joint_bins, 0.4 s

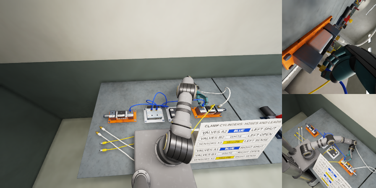R joints 21 72 -15 56 -46 105 51, 325 -317 936, -95 20 -25, -21 -98 0, 8, tips 10 26 104, 20 48 104, 6 46 105. Torso joints 581. Base. Camera 13 155 1544, 59 -3 -81, -6 -100 0

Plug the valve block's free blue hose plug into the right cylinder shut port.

128 127 128 129 128 128 128 0 128 128 128 128 128 128 129 127 128 128 128 128 128
